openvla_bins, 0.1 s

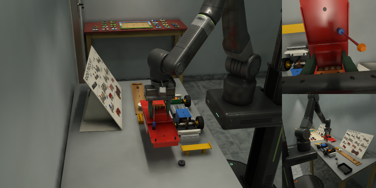R 71 78 1165, 0 88 47, -99 7 -12, 55. Base. Camera 776, 0 -88 -47

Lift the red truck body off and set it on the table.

123 145 128 128 128 128 100 128 128 128
